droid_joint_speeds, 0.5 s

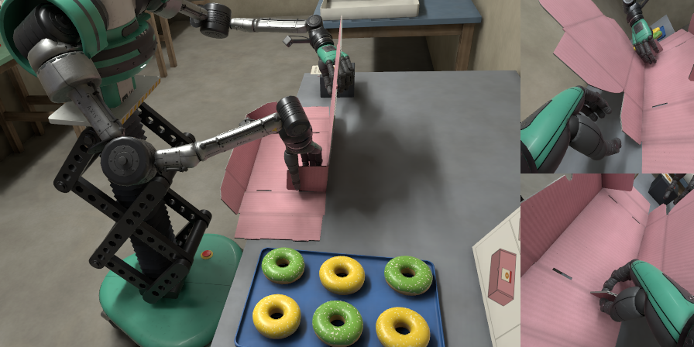R joints 36 25 -27 83 58 -90 -64, 492 -159 829, 1 -20 -98, 3 98 -20, 24, tips 15 41 123, 21 54 121, 4 108 126, -12 109 120, -28 79 109. L joints 37 47 -33 74 112 -59 -74, 557 230 890, 18 -38 -91, -40 81 -42, 44, tips 15 -17 124, 21 -76 125, 4 -76 125, -12 -77 121, -28 -78 110. Torso joints 294. Base. Camera 625 -989 1442, -21 80 -56, 98 19 -10

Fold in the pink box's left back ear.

[-0.07, 0.02, 0.10, -0.03, 0.13, 0.07, -0.11, 0.90, 0.000, 0.000, 0.000, 0.000, 0.000, 0.000, 0.000, 0.000, 0.000, 0.000, 0.000, 0.000, 0.000, 0.000, 0.000, -0.23, -0.19, 0.28, -0.17, -0.11, -0.05, -0.26, 0.54, 0.000, 0.000, 0.000, 0.000, 0.000, 0.000, 0.000, 0.000, 0.000, 0.000, 0.000, 0.000, 0.000, 0.000, 0.000, 0.001, 0.000, 0.000, 0.000]
